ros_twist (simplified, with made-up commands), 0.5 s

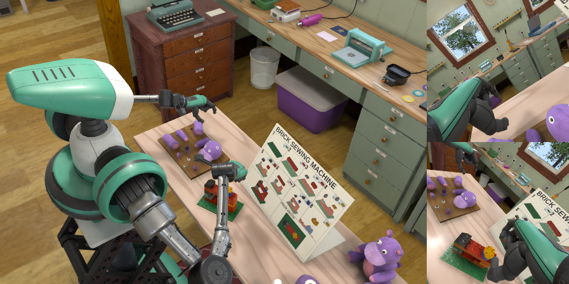R 385 -128 158, -3 13 -99, 91 42 3, 28, tips 16 17 107, 16 77 108, 6 44 74, -9 40 66, -21 39 60. L 548 239 140, 38 -17 -91, -91 8 -40, 32, tips 15 -14 124, 15 -80 125, 6 -44 74, -10 -40 66, -21 -39 59. Base. Camera -188 -869 1254, 41 60 -69, 82 -57 -1

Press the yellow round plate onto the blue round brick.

right_twist: {linear: {x: -0.001, y: 0.000, z: 0.043}, angular: {x: 0.00, y: 0.00, z: 0.00}}
right_gripper: {position: 0.028}
right_thumb: {thumb_x: 0.000, thumb_y: 0.000, thumb_z: 0.000}
right_index: {index_x: 0.000, index_y: 0.000, index_z: 0.000}
right_middle: {middle_x: 0.000, middle_y: 0.000, middle_z: 0.000}
right_ring: {ring_x: 0.000, ring_y: 0.000, ring_z: 0.000}
right_little: {little_x: 0.000, little_y: 0.000, little_z: 0.000}
left_twist: {linear: {x: 0.000, y: 0.000, z: 0.000}, angular: {x: 0.00, y: 0.00, z: 0.00}}
left_gripper: {position: 0.032}
left_thumb: {thumb_x: 0.000, thumb_y: 0.000, thumb_z: 0.000}
left_index: {index_x: 0.000, index_y: 0.000, index_z: 0.000}
left_middle: {middle_x: 0.000, middle_y: 0.000, middle_z: 0.000}
left_ring: {ring_x: 0.000, ring_y: 0.000, ring_z: 0.000}
left_little: {little_x: 0.000, little_y: 0.000, little_z: 0.000}
cmd_vel: {linear: {x: 0.000, y: 0.000}, angular: {z: 0.000}}
